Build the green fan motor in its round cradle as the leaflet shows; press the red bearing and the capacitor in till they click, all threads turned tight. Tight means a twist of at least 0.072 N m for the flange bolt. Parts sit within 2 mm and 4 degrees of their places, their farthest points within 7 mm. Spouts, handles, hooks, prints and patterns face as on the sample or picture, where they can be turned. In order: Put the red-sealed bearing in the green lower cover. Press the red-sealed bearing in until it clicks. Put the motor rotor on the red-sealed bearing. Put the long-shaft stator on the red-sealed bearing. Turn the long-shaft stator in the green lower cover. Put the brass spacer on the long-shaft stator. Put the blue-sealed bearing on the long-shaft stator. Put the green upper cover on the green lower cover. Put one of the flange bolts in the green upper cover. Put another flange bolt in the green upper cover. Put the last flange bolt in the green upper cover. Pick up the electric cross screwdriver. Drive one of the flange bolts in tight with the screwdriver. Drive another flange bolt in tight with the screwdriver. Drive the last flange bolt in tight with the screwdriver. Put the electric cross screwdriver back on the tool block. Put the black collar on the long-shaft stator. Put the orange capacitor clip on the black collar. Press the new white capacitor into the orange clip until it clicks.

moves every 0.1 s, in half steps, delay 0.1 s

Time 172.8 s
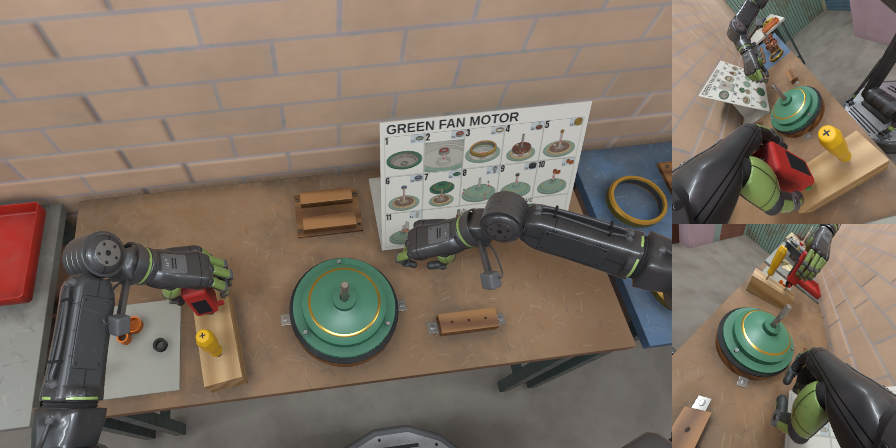C563 R542723344500600501401500511007t518531606i518563608m507543574r490541565l479539560e634666310 L438711324500600499404500473062t515492625i521415626m504415625r488414622l473412610e418672249

R585480477498512499500
R566484482498508499500
R547492488500506500500
R529500492500504500500
R516504495
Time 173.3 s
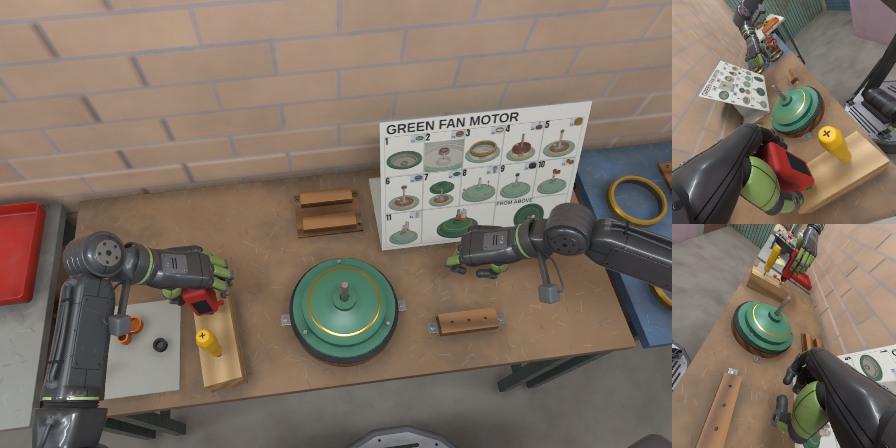C563 R563718339499600500402499521007t518531606i518563608m507543574r491540566l479539560e652662299 L438711324500600499404500473062t515492625i521415626m504415625r488414622l473412610e418672249

R509504496
hold
hold
hold
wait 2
R500500500500502500500
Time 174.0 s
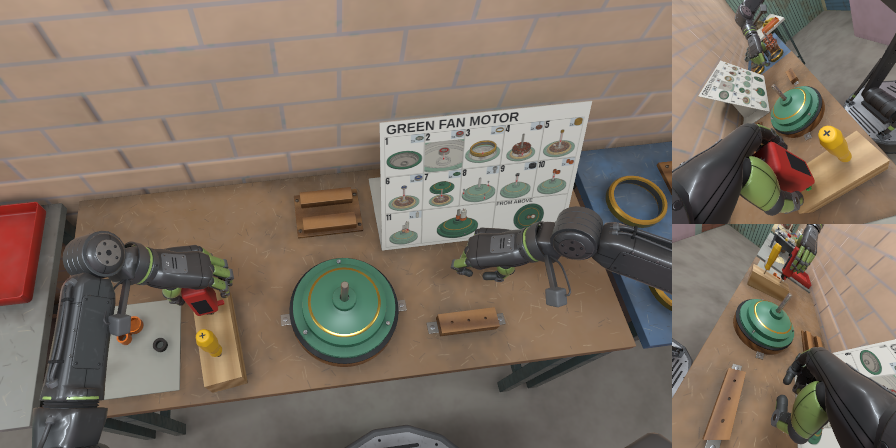C563 R565719339499600500402500522007t518531606i518563608m507543574r491540566l479539560e654663297 L438711325500600499404500473062t515492625i521415626m504415625r488414622l473412610e418672249

L501498498
hold
R501498498
hold
Lt500496500i500504500m500505500r500505500l500502500
hold
Lt500496500i500504500m500505500r500505500l500503499
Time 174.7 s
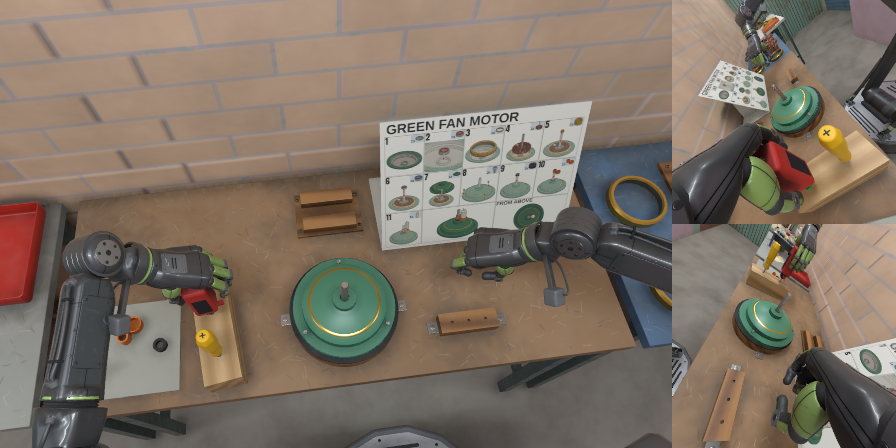C563 R564719339500600500403500522007t518531606i518563608m507543574r491540566l479539560e653663298 L438711325500600499404500473058t515490625i521416626m504417625r488416622l473414610e418672249

Lt500496500i500505500m500505500r500505500l500503499
Lt500496500i500505500m500505500r500505500l500503500
Lt500496500i500505500m500505500r500505500l500505500
Lt500496500i500506500m500505500r500505500l500505500
Lt500496500i500506500m500505500r500505500
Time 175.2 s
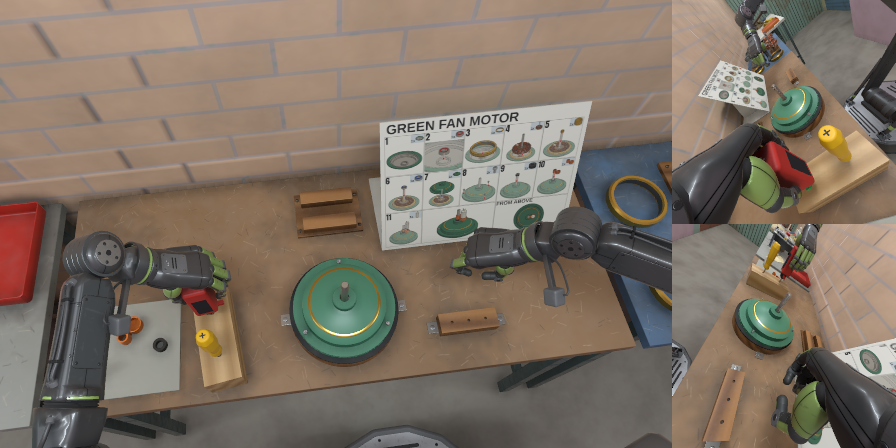C563 R564719339500600500403500522007t518531606i518563608m507543574r491540566l479539560e653663298 L438711325500600499404500473045t515484625i521424626m504425625r488424622l473420609e418672249

Lt500496500i500506500m500505500r500505500l500505500
Lt500501500i500506500m500505500r500505500l500505500
Lt500495499i500503499m500501499r500506500l500509500
Lt502474494i499512497m500505498
Lt504455483i499520493m500509496
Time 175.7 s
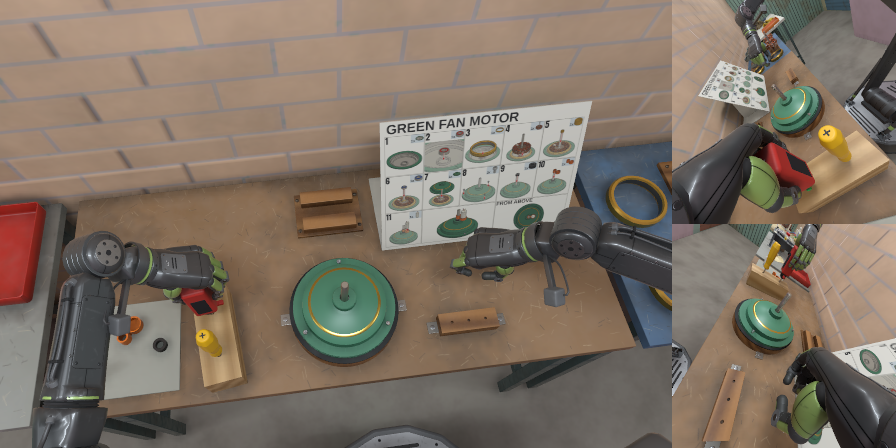C563 R564719339500600500403500522007t518531606i518563608m507543574r491540566l479539560e653663298 L438711325500600499404500473039t515484625i521430625m504429625r488432622l473429609e418672249

Lt506450477i499526490m500514495
Lt505453479i499528490
L502496496t505453478i499530489m501517494r500508497l500502500
Li500531489
Lr501507498
